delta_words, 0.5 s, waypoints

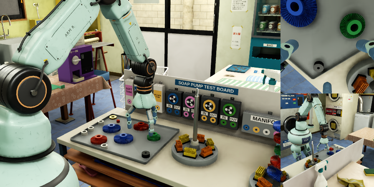R 8 514 1075, 0 100 -1, 99 0 -16, 108, tips 0 -62 147, 54 31 146, -54 31 147. Base. Camera 1359, -1 33 95, 100 2 0

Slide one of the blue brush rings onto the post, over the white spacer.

R left 117 down 20 away 70 cw 16 open 1t500500500i500500500m500500500 B500500500
